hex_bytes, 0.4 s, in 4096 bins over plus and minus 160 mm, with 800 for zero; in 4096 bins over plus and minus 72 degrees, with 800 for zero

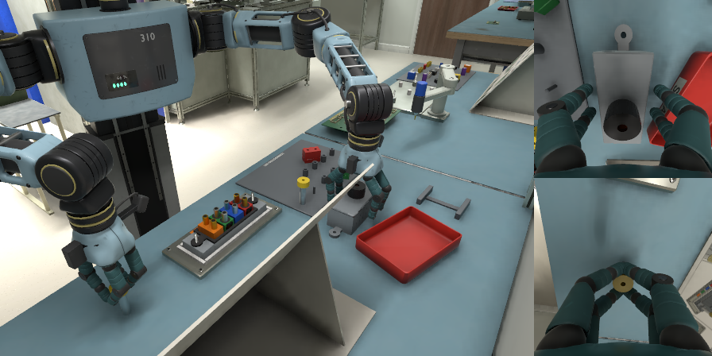R -244 449 397, 0 100 0, 89 0 -46, 0, tips 19 -3 130, 19 4 130, -19 7 130, -19 -5 131. L 179 469 644, -1 100 0, 78 1 -62, 79, tips 18 48 131, 19 -48 131, -19 -48 131, -19 48 131. Base. Camera 508, -1 53 85, 100 2 0

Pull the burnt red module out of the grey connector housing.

800800800800800800FFF8008008008008008008008008008008008008007FF791800800800483800800800800800800800800800800800800800800800
